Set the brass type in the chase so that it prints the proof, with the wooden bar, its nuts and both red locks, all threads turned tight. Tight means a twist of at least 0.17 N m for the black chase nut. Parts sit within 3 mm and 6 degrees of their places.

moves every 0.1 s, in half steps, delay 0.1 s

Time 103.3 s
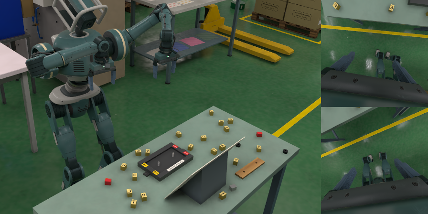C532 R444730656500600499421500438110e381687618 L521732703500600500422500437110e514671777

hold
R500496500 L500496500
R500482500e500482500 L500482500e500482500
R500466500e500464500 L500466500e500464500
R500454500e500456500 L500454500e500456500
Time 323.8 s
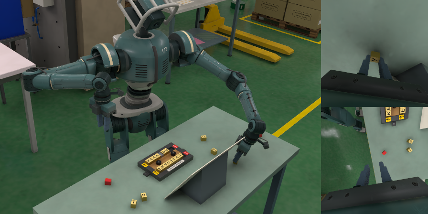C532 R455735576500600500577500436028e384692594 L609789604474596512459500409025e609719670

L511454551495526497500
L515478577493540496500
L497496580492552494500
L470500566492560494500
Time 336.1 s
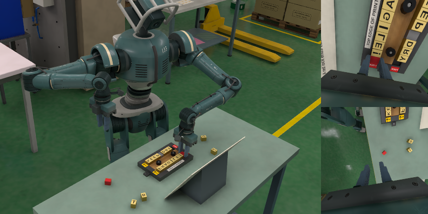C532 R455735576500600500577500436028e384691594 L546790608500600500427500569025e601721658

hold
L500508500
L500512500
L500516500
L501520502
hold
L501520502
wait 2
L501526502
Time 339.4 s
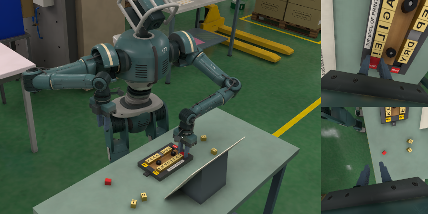C532 R455735576500600500577500436028e384692594 L546791608501600499428501569025e601723658

L506470507
L506490505
hold
L500500500
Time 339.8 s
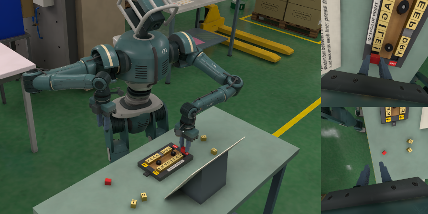C532 R455735576500600500577500436028e384693593 L547784609500600500427500569025e603720658

hold
hold
L499506496
L498508494
L499510498
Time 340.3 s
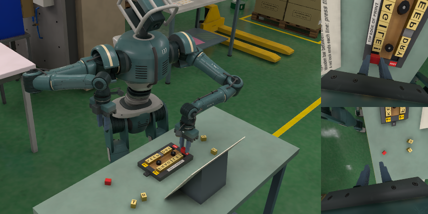C532 R455735576500600500577500436028e384693593 L547784608500600500427500569025e603720658

L500510500
L500510500
L500508500
L500508500
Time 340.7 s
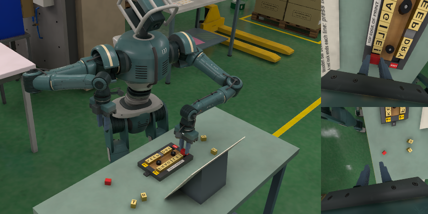C532 R455735576500600500577500436028e384693593 L547786608500600500427500569025e602721658

L500510500
L500510500
L499510498
L498510499
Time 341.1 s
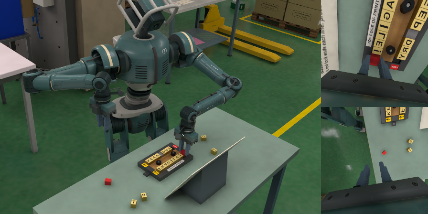C532 R455735576500600500577500436028e384693593 L547788608500600500427500569025e602722658

L496510501
L498510501
L500510500
L500506500
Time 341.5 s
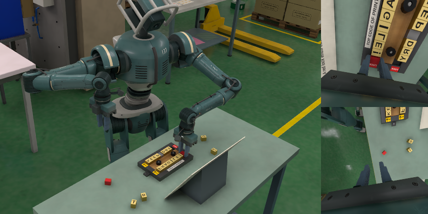C532 R455735576500600500577500436028e384693593 L546790608500600500427500569025e601723658

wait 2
L500506500
L500510500
L500516500
L500520500
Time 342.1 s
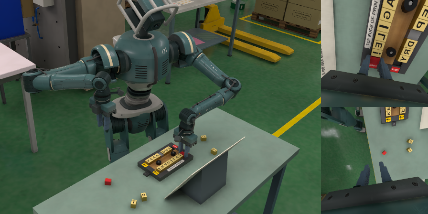C532 R455735576500600500577500436028e384693593 L546791608501600499427501569025e601723658

L500522500
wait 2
L500526500
L500530500
L500534500
L500536500
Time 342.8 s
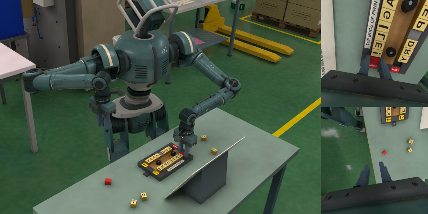C532 R455735577500600500577500436028e384693594 L546791608501600499428501569025e601723658

L500538500
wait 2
L500526500
L500518500
L500508500
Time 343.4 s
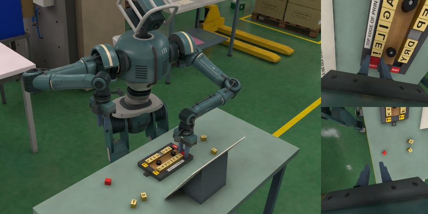C532 R455735577500600500577500436028e384693594 L546791608501600499428501569025e601724658

L500500500
L500498500
hold
hold
hold
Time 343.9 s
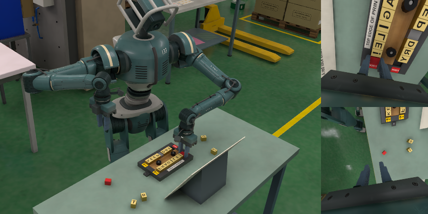C532 R455735576500600500577500436028e384693593 L546791608501600499428501569025e601724658

L500498500502500499510
L500498500502500499505
hold
hold
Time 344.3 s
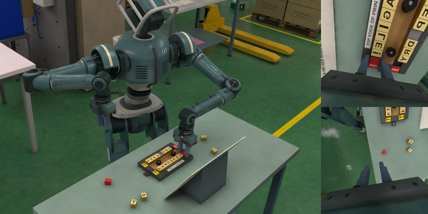C532 R455735576500600500577500436028e384693593 L546791608501600500428501569030e601723658

R500504500500500500511 L500498500
R503516495500496500500 L500484500
R503532489500490500500 L503468503
R506560477500482500500 L515450516501496502500
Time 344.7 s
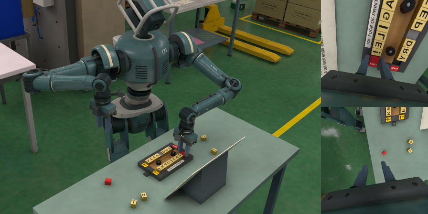C532 R456737575500600500578500438039e384693593 L546788608501600500428501569030e601723658

R509584468500474500500 L529438533500490500500e536464531
R512600463500468500500 L547434553500484500500e547458553
R513610461499466498500 L562434567500478500500
R513612461498466499500 L569434575500476500500
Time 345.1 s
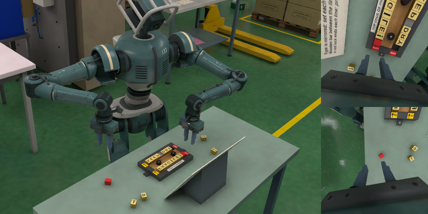C532 R457757568500600501590501455039e386697591 L554774617501600499421501562030e609716665

R513608461498466499500 L569436577502476499500
R512598465498470499500 L571436577502476501500
R508580470498476501500 L571434577502476501500
R506554479498482501500 L570434579502476499500
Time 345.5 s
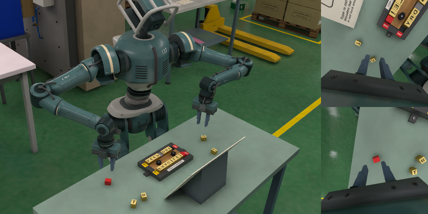C532 R460779560500600500598500478039e392705586 L570760634500600500411500546030e619707688

R505532488499490498500 L569434577500476500500
R503516495499496498500 L569434577500476500500
R501506498 L568436574502476499500
L561444565502480499500
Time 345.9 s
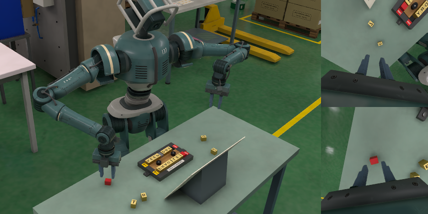C532 R461786558500600500599500485039e394708584 L585745651500600499404500529030e619697715

L552454555502484499500
R500500500 L534468538502488499500
L519480521500492500500
L511490509
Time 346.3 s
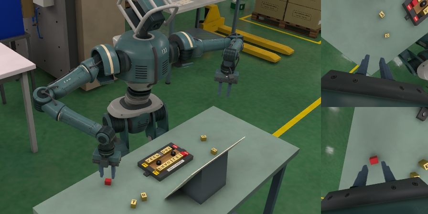C532 R461786558500600500599500485039e394708584 L595736661500600500402500518030e614693733

L506496505
L502500501
hold
hold
R501516504500496500500
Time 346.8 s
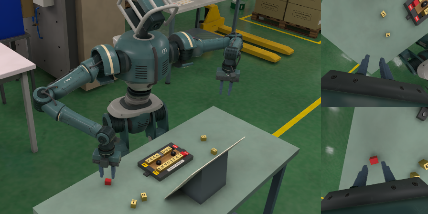C532 R461786558500600500599500485039e394708584 L596735662500600500401500517030e613692735

R502532506500492500500
R501538504
R499534502500498500477
R501518502
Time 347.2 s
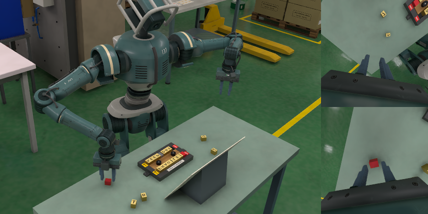C532 R461791559500600500599500488039e395710584 L596735662500600500401500517030e613692735

R500506500
hold
R500498500
R500482500
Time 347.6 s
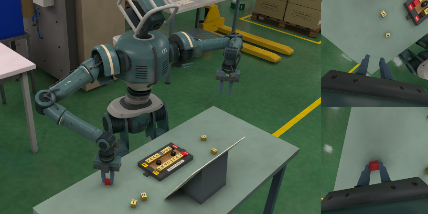C532 R461794559500600500599500489025e396711584 L596735662500600500401500517030e613692735

R502462501500498500500
R509448510500490500500
R523446520500476500500e502482493
R548464540500452500500
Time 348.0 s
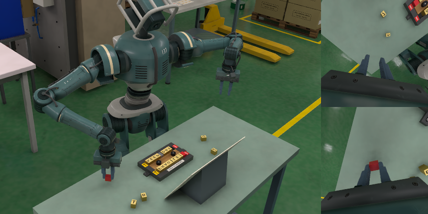C532 R462787560500600500600500492025e395709584 L596735662500600500401500517030e613692735

R570486560500430500500
R585496573498416501500
R591500579500410500500
R594500583500408500500
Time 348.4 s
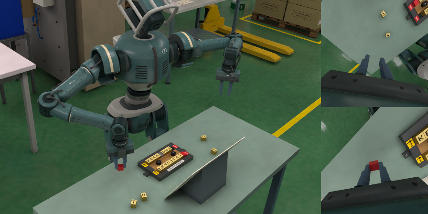C532 R476782572500600500592500540025e403712579 L596735662500600500401500517030e613692735

R593500581500408500500e600534464
R593500579499408498500e610526469
R591500579499408498500
R591500581500408500500
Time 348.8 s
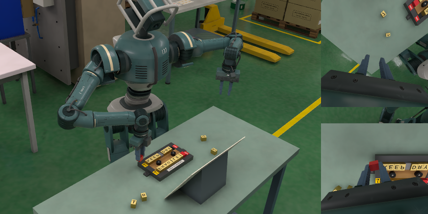C532 R497782589500600500543500590025e425720571 L596735662500600500401500517030e613692735

R593500581500408500500
R593500579501408498500
R590498577501410498500
R580498570499420498500
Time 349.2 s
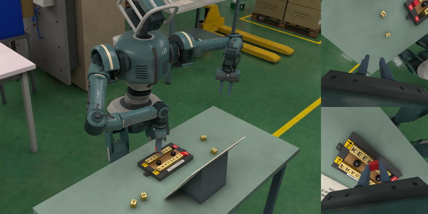C532 R517782607500600500473500596025e453724570 L596735662500600500401500517030e613692735

R566500560500434500500
R543506537502458499500
R522512518501478498500
R509510508499490498500
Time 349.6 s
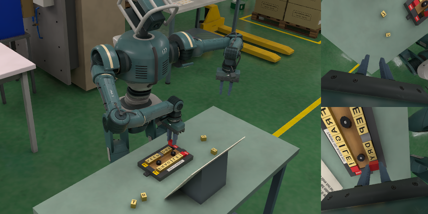C532 R532782619499600500431500572025e472724574 L596735662500600500401500517030e613692735

R503504503500496500500
hold
hold
hold
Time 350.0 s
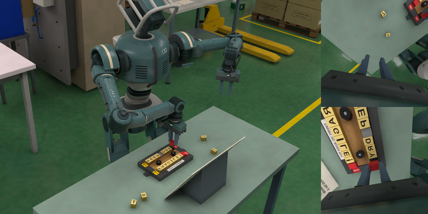C532 R533784620500600500427500569025e474724575 L596735662500600500401500517030e613692735

R500502500
R498506499
R497508497
R498508499
R500508500
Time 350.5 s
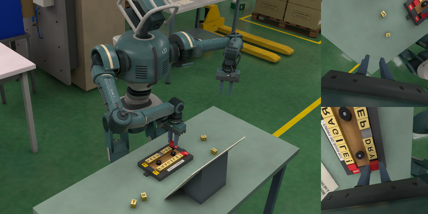C532 R533785620500600500427500569025e473724575 L596735662500600500401500517030e613692735

R500510500
R500508500
R500508500
R500508500
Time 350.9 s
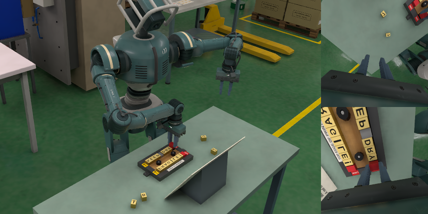C532 R532787620500600500428500569025e473725575 L596735662500600500401500517030e613692735

R499510498
R499510498
R499510498
R499510498
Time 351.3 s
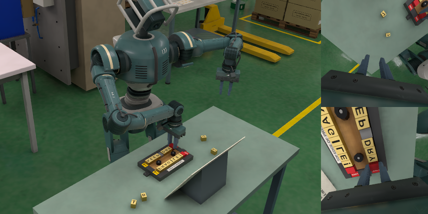C532 R532789620500600500428500569025e472726576 L596735662500600500401500517030e613692735

R499510498
R500508500
hold
R500502500
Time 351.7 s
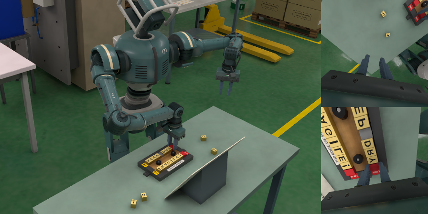C532 R532791620500600500428500569025e472727576 L596735662500600500401500517030e613692735

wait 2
R500506500
R500512500
R500516500
R500520500
hold
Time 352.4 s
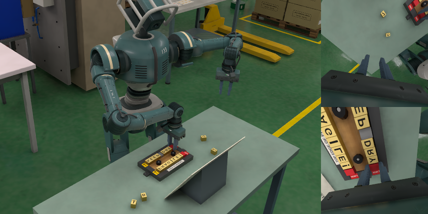C532 R532791620500600500427500569025e472727576 L596735662500600500401500517030e613692735

hold
R499508498
R499500498
R499498498
hold
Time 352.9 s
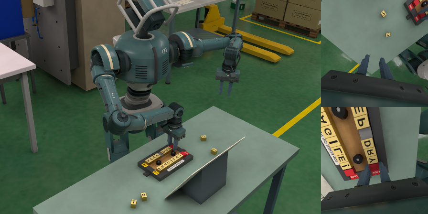C532 R532791620500600500428500569025e473727576 L596735662500600500401500517030e613692735

hold
hold
R499498498500500500510
R499498498500500500505
hold
